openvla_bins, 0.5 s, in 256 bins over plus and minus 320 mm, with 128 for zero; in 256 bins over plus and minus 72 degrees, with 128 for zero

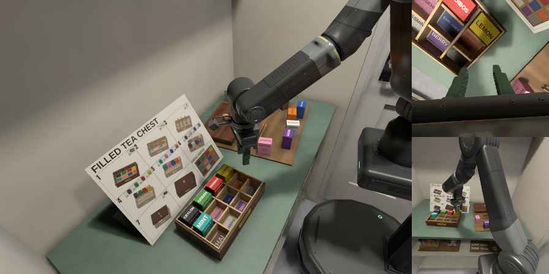R 121 61 730, 10 76 64, -20 -61 77, 41. Base. Camera 667, -11 -76 -64

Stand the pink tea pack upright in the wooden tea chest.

159 105 161 132 159 154 96 128 128 128
